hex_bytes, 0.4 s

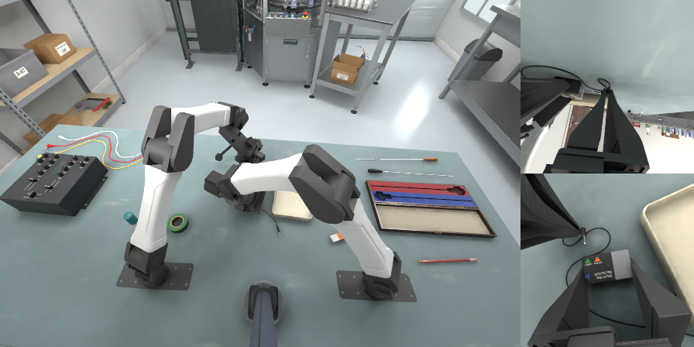R -11 623 461, 26 81 53, 92 -4 -39, 60. L -23 621 531, 65 71 -28, 40 0 92, 5. Camera 640, 0 78 63, 100 0 0

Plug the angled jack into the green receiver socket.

80080080080080080055D7F37C4818808800825FFF
